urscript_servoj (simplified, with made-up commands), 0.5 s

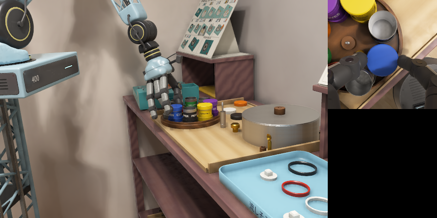R joints -79 43 -40 133 65 6 95, 487 290 86, 36 -12 -92, -33 -94 0, 46, tips 0 -36 175, 30 94 176, 0 33 176, -30 95 176. Torso joints 561. Camera 700 -925 402, -20 95 -26, 98 18 -7
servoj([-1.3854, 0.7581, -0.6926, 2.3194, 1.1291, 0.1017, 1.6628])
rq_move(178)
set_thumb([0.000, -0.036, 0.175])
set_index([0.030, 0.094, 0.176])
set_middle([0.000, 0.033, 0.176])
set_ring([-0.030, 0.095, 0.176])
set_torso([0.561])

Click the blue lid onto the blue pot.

servoj([-1.3939, 0.7639, -0.7040, 2.3168, 1.1246, 0.1157, 1.6693])
rq_move(172)
set_thumb([0.000, -0.039, 0.175])
set_index([0.030, 0.095, 0.176])
set_middle([0.000, 0.036, 0.176])
